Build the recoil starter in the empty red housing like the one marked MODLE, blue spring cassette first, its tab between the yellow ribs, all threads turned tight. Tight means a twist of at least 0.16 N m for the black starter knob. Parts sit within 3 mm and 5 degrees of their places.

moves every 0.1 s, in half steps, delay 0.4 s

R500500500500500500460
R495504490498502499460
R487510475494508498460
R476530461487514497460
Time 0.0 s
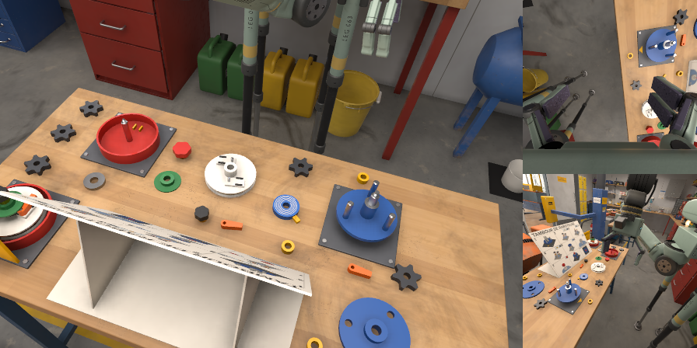C552 R563597409515599492455499410120e473576422

R468554448477520496461
R466572444468524494500
R465582443461528493500
R460584442460530494500
R456582441460528494500e458548543
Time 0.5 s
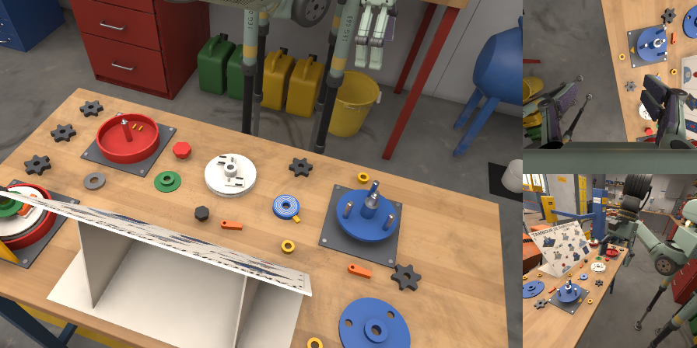C552 R561601404516598486450495413101e470579424

R450564438473526498500e467542532
R440542429489528501500
R429530426511528502500
R428532430533526502500
R428546433545526500500
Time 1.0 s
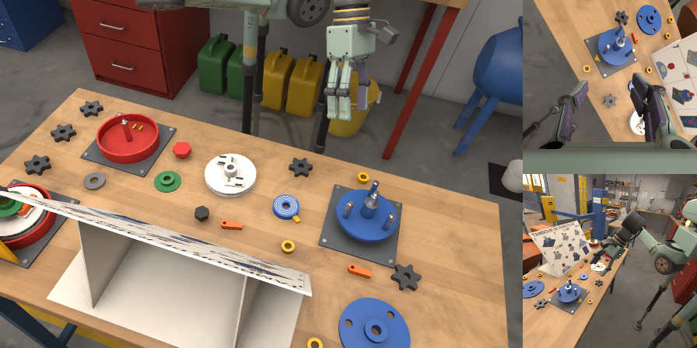C552 R549624386512585449429472436070e457591434

R433560443552524498500
R443574456551524496500
R460582470545524497500
R477574483533520499500
R491556492518514500500
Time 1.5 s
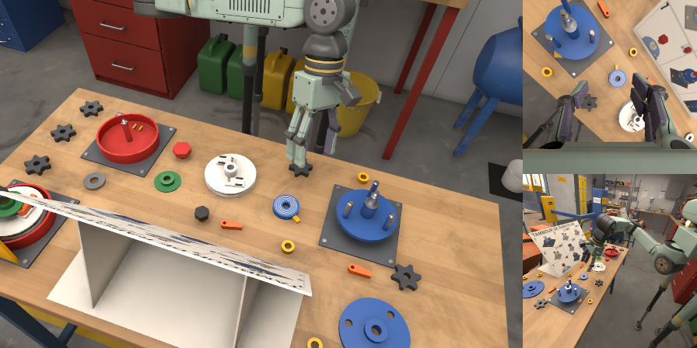C552 R531635367501595469415484450070e455595434

R498532499507506501500
R500512500503502500500
hold
hold
R500500500
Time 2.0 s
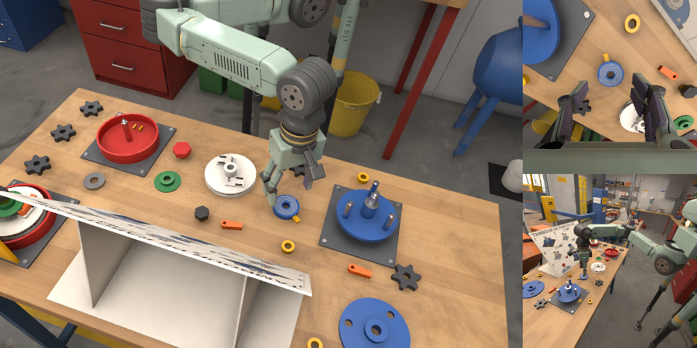C552 R523653361500600500407500463070e460602425

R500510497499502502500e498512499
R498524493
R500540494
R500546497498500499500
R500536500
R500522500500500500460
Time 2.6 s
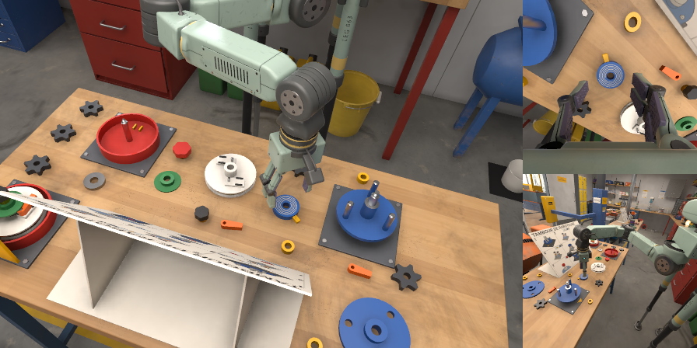C552 R523654361500600500407500464070e460603425

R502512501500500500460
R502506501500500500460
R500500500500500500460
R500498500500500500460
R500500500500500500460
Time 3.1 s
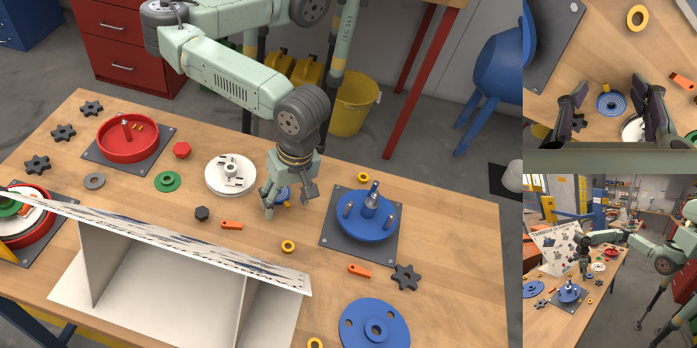C552 R523664360500600500407500464070e460608424

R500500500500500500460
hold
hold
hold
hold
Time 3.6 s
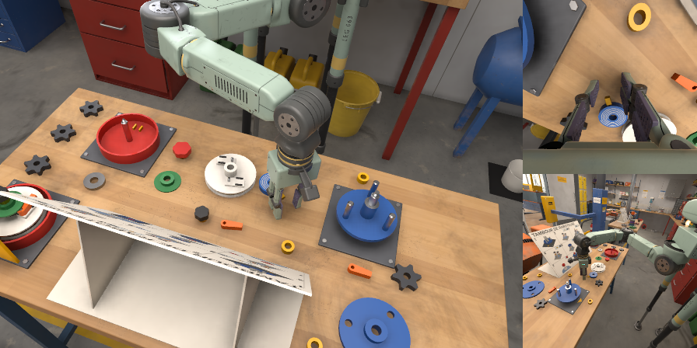C552 R523665360500600500407500464032e460609424

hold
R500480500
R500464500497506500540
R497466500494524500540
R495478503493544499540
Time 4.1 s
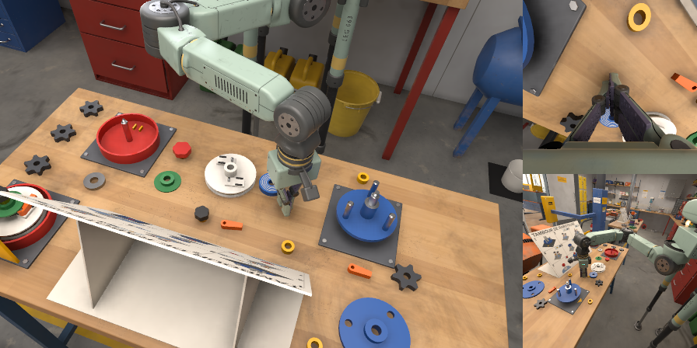C552 R523665360500600500407500464000e460609424

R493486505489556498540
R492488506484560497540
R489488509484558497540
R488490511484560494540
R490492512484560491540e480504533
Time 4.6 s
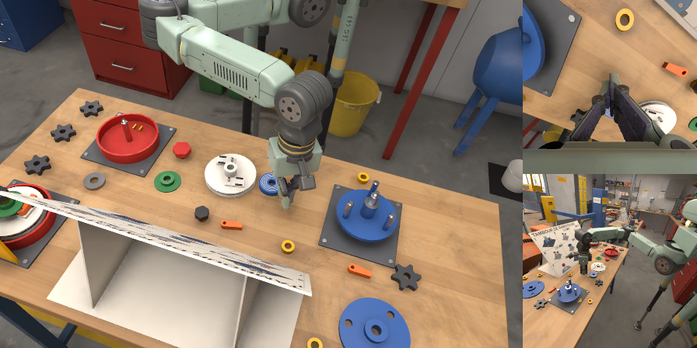C552 R523659360500600497403499476000e459605426

R491494513485560490540
R490498515491560489540
R491498516495560488540
R493500518503558487532
R493500518509558487500
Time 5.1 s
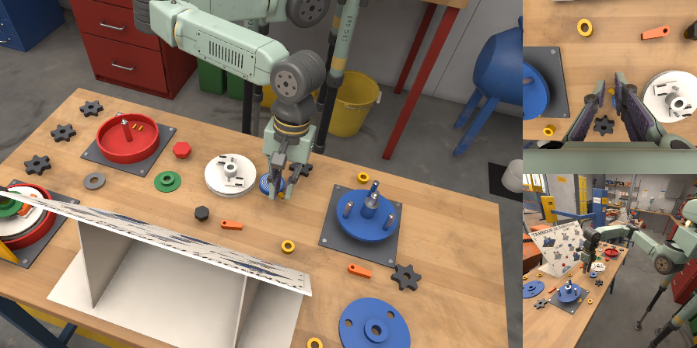C552 R520656363498599483405504531016e454602434

R494500519513558488500
R493500520516560490500
R494500519516560490500
R494500519515558492500
R494500519515558495500
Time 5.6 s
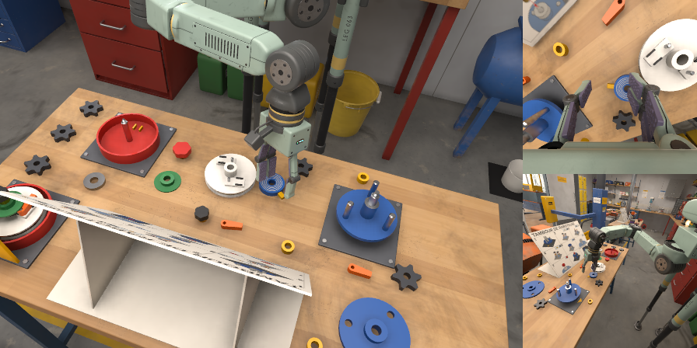C552 R518655367498598480437514576061e451602439

R496500517514554496500
R500504513507538498500e501500498
R499508507504526498500
R499506504503512500500
hold
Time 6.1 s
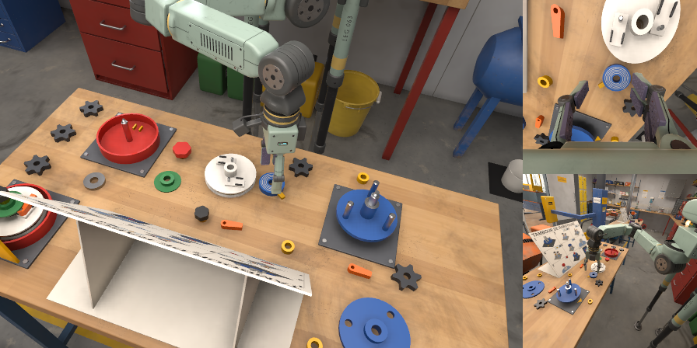C552 R516655373499600496494504600070e452599438

R500500500500500500500
hold
hold
R501510498
R503522500
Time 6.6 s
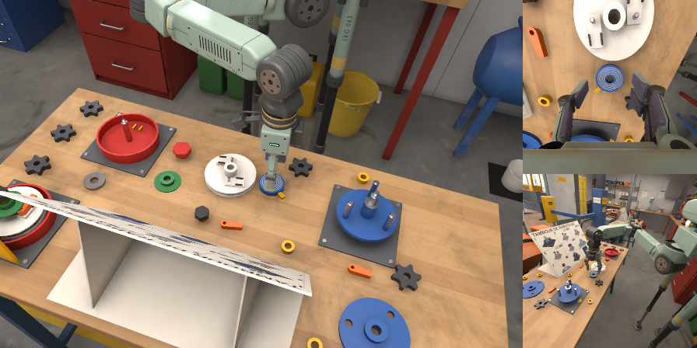C552 R516656375500600500516500599070e452599438

R502532501
R500534500
R500528500
R500520500500500500460
R502510501500500500460
R500504500500500500460
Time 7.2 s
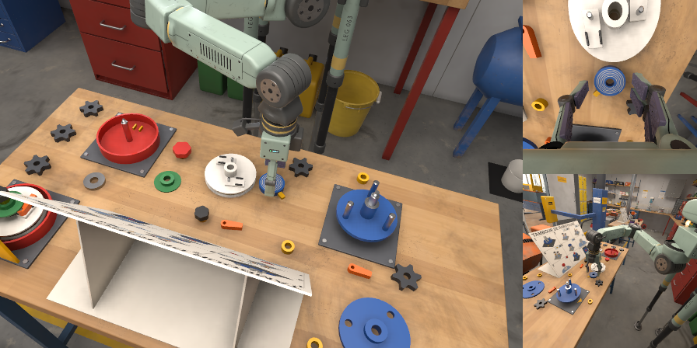C552 R516661375500600500516500599070e452601438

R500502500500500500460
R500500500500500500460
R500500500500500500490
R500500500500500500490
R500500500500500500490
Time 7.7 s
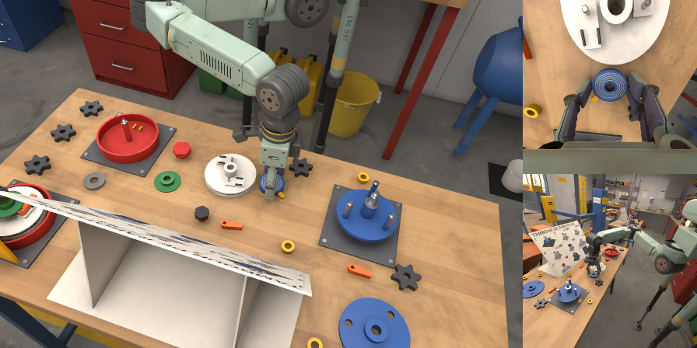C552 R516665375500600500516500599059e452603438

hold
hold
hold
R500482500497496500500
R497460500493488502500
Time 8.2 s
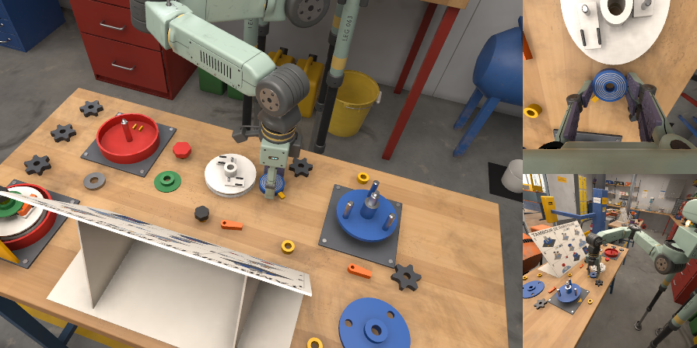C552 R516665375500600500516500599054e452604438

R487442500483474504500
R476432498475460508500
R464434496468454515500e479486558
R451440495466454521500
R444450497465456525500
R440456499467458529500
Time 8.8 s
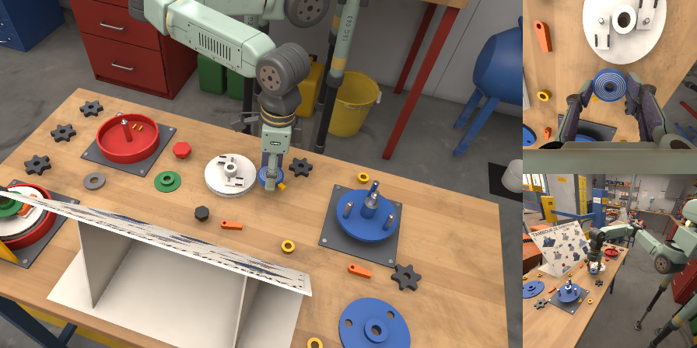C552 R514655375499600491502509600053e451600441

R436464500470462535500
R434470503473464540500
R431476506476466546500
R430478511479468548500
R427484514489470549500
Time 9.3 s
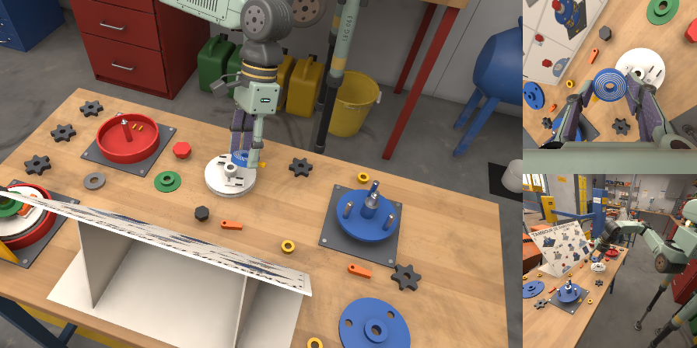C552 R500641374488590458457533584053e445597460

R425488517499470550500
R424494521517470544500
R425498525534470534500
R428500528544470525500
R431500531549468516500
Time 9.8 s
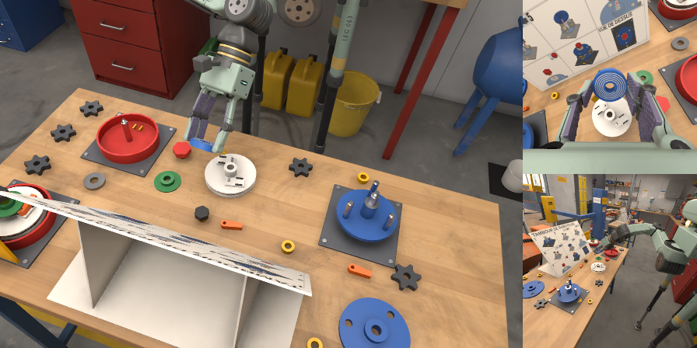C552 R481635376469571437421518559053e443597483

R433500532550466509500
R436502534551464502500
R439502537548464496500
R439500537546460492500
R441502541545456488500
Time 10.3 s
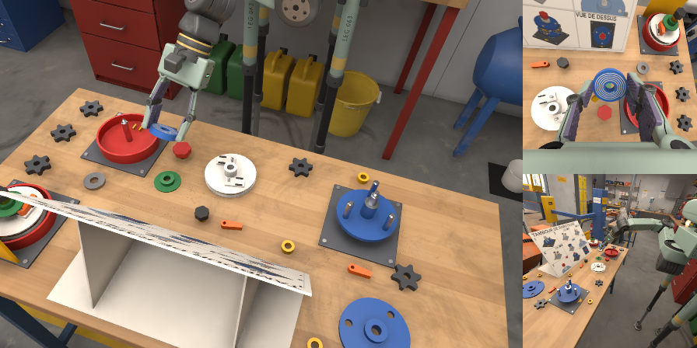C552 R461635383467582454407480531053e446589495

R441506544540454484500
R444516544533454483500
R448524542527456484500
R465532528519466487500
R483534514509478492500
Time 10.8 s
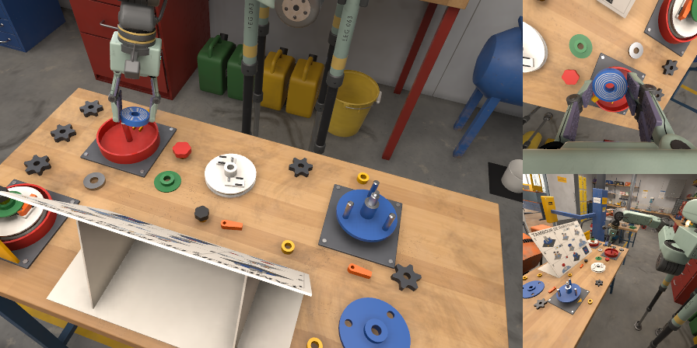C552 R444635394485598484403483485053e447586493

R495522506504488498500
hold
R500500500500500500500
hold
hold
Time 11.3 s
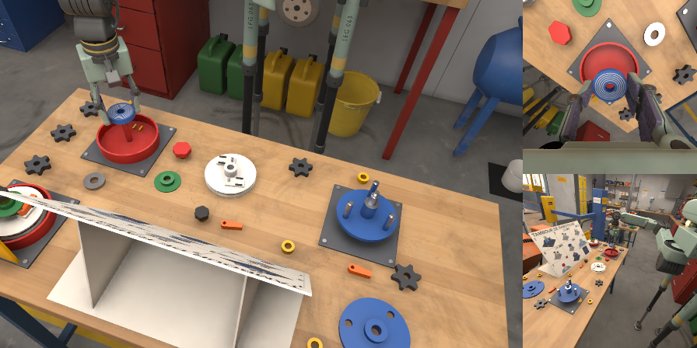C552 R434643401500600500411500454053e444592490

R500504503500502500500
R500510506500504500500
R500514503
R500516500
R500516500
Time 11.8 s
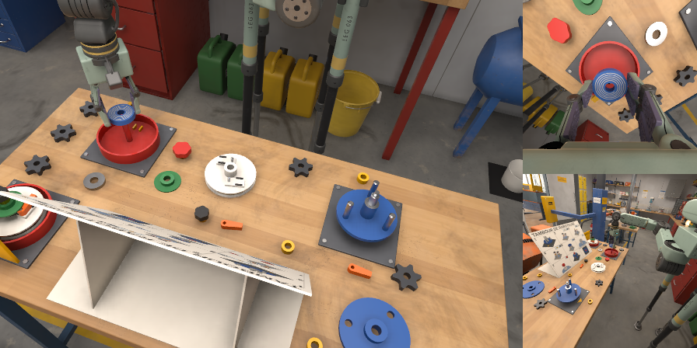C552 R434643401500600500411500454053e444593490

R500518500
R500522500
R500530500
R500536500
R500538500
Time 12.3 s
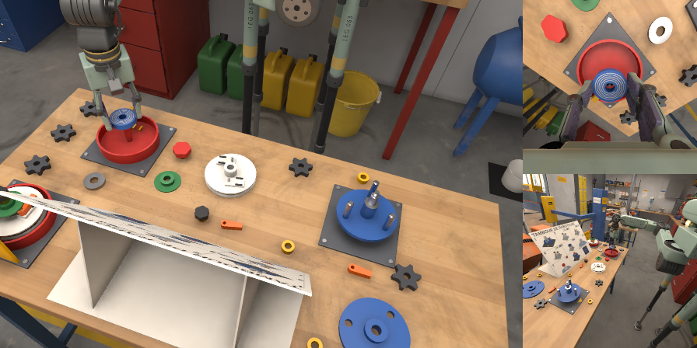C552 R434647402500600500411500455053e444594491

R500538500
R500536500
R500528500
R500520500
hold
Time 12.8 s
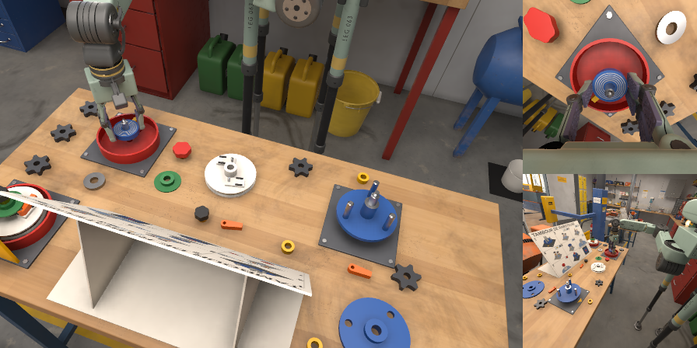C552 R434656402500600500410500455053e443598492

R502502501
hold
R500502500
R500502500498500499511
hold
hold
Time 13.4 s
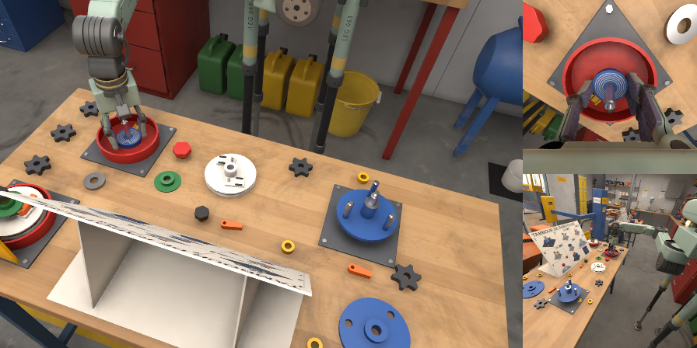C552 R434662402500600500411500455053e443602492

hold
R500496500
R500480500
R500460500
R500432500
R503418497499500502478
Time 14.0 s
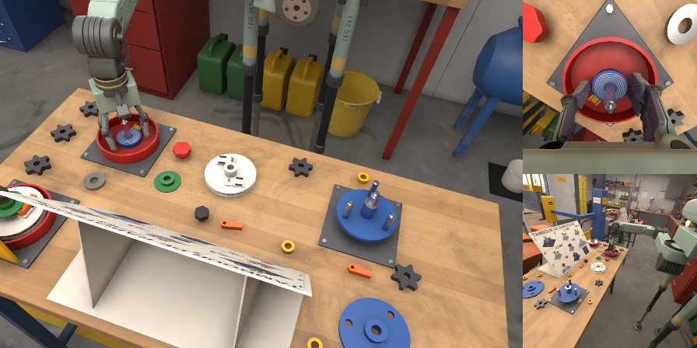C552 R434662402500600499411500455065e443602492

R519420484490506512500
R538436472478514526500
R550460464466516534500
R555482460460514534500e510492535
R557494462454514532500
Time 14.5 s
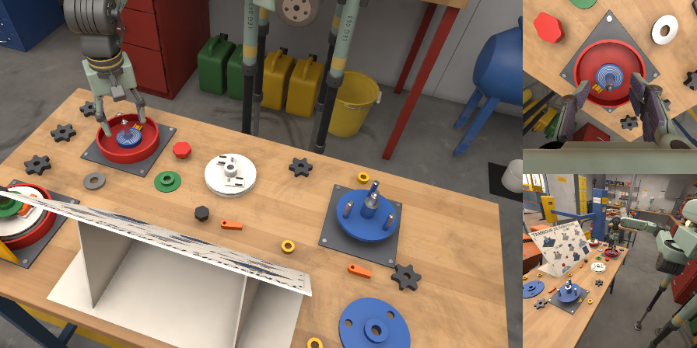C552 R434651402500600499411500455065e444595492

R558498463450512528500
R565498464446510522500
R574498463449510514500
R580500466471510491500
R581502470496510470500
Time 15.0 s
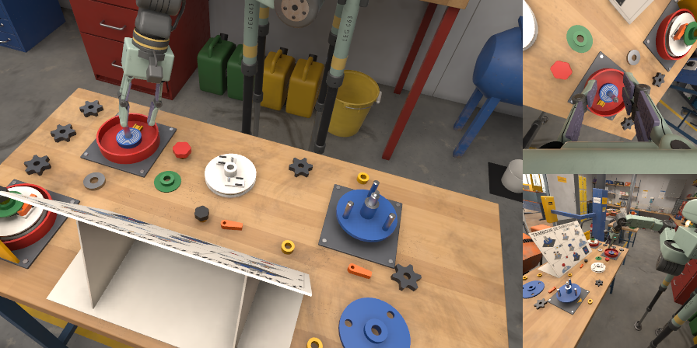C552 R447639393470590470411462474043e447589500

R580502474518510458500
R574504482532512457500
R570506486541512459500
R572512490545512463500
R567524492544514467500
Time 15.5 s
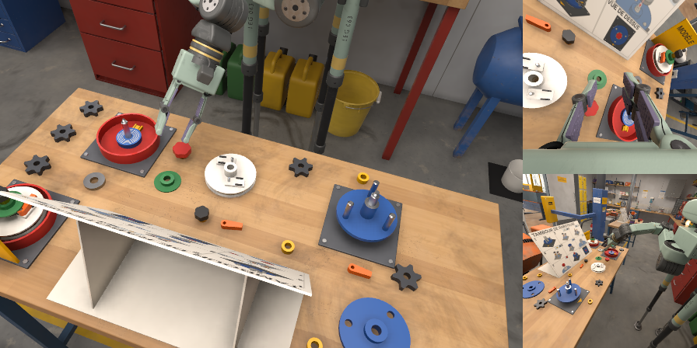C552 R468639383464576446410456498043e445593495

R562534495542514473500
R539540497533512483500
R518538500521508491500
R507524501510504495500
R500508500
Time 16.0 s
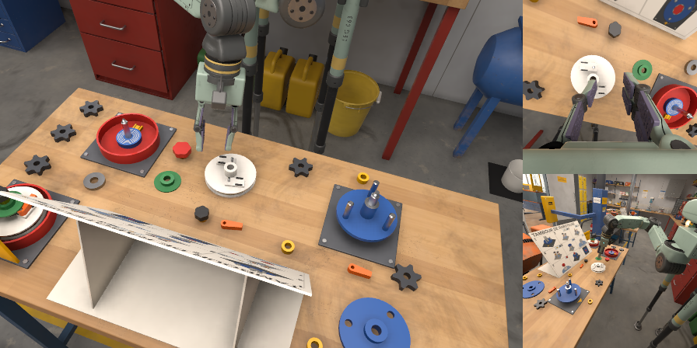C552 R488642380492598483400492501043e446588468

hold
hold
R500512500499502502500
R500524500
R498530499
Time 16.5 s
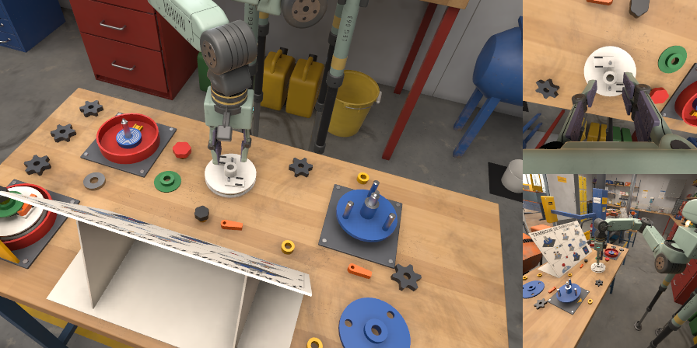C552 R494649380500600501400500506043e447591457

R500534500
R500528500498500499500
R500520500498500499460
R500510500500500500460
R500504500500500500460
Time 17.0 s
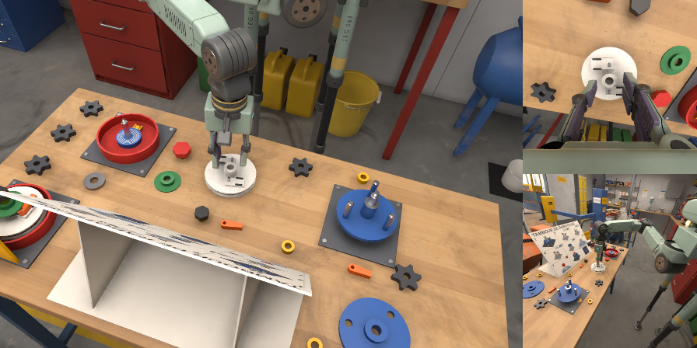C552 R493654380499600500400499507043e447592457

R500500500500500500464
hold
hold
R498480499496496502500
R497460500492490503500
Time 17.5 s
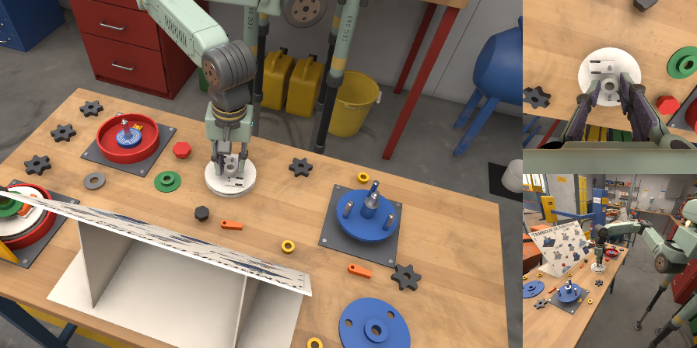C552 R493658380500600500400500507028e446595457

R489442504481480510500e497484537
R479436506469470518500
R467438508463466524500
R458444512463466531500
R451452514465468538500
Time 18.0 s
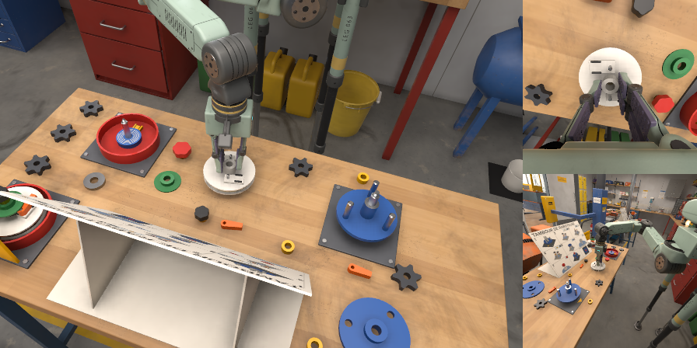C552 R493654380499600497400499504026e446593459

R447460518468470541500
R442468521472472545500
R436474522479474548500
R428480525495474546500
R425486528514474539500
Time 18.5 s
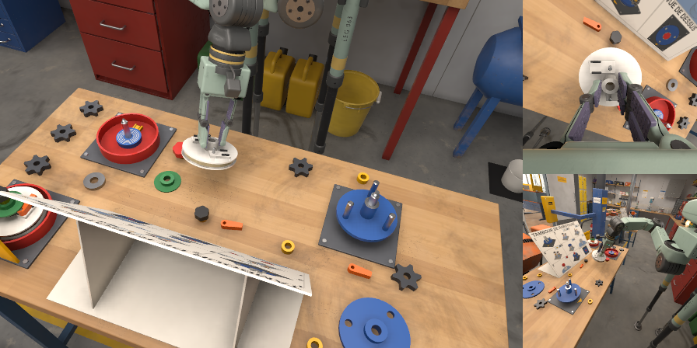C552 R483638382480590462407471478026e445590480

R427494529534476522500
R433500529549476505500
R435502529553474493500
R440500527553472485500
R440500527548470481500
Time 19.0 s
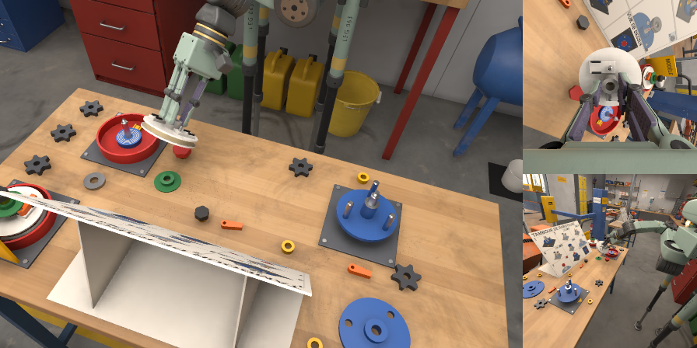C552 R465632389461573445435435461026e448590503

R440502527545468478500
R440504527541466474500
R442508527535466475500
R456518520523472483500
R472522511512482489500
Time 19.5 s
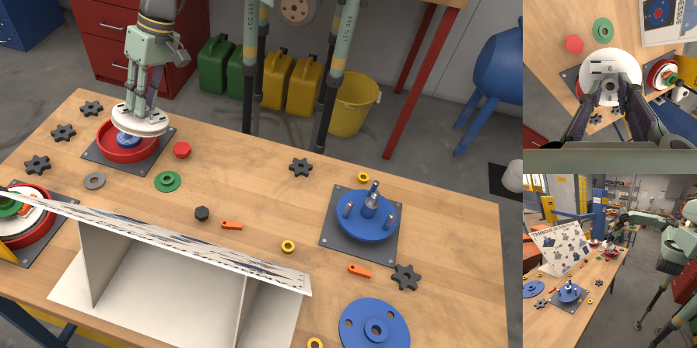C552 R449632395475593472446463425026e449585500

R488514505504490495500
hold
hold
hold
R500506500
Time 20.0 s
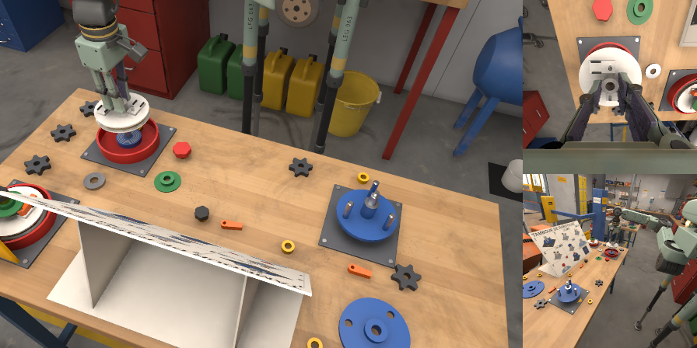C552 R435636402500600500467499405026e446589491

R497512500502500501500
R499516502
R500516500
R500516500
R500514500
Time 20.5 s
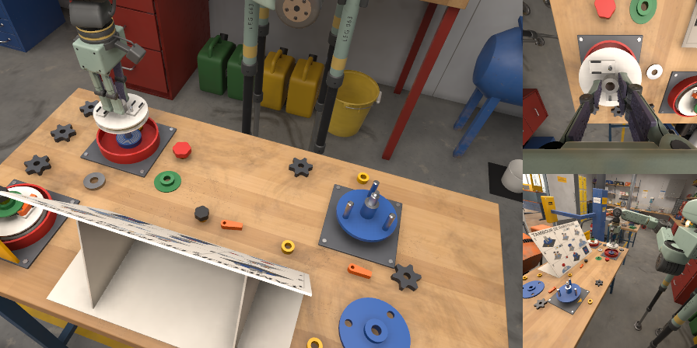C552 R434637402500600500469500405026e445590491

R500516500
R500522500
R500526500
R500528500
R500530500
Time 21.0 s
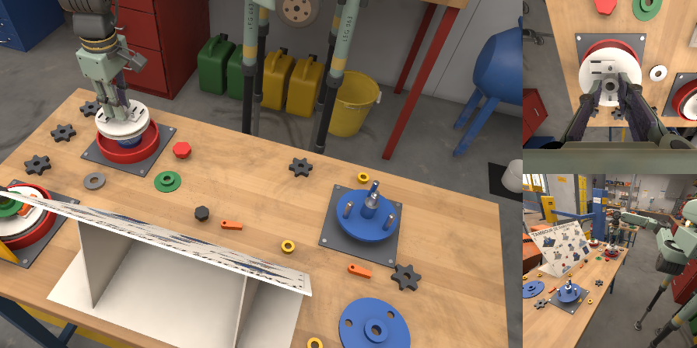C552 R434641402500600500469500405026e445591491

R500530500
R500524500
R500516500
R499508502
hold
